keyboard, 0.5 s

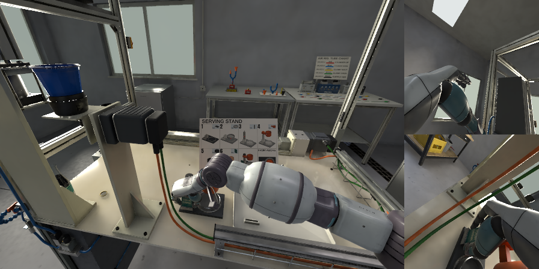R -61 553 478, 2 96 27, -98 -3 18, 24, tips 22 28 153, 22 88 155, 9 56 80. L -583 -169 168, -10 25 96, 67 73 -12, 119, tips 21 14 152, 30 -130 154, 6 -130 154. Base. Head 10 27. Camera 600, 0 45 89, 100 0 0

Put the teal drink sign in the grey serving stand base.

R> a1 r1 z8 thumb 1 -12 1 index -2 13 1
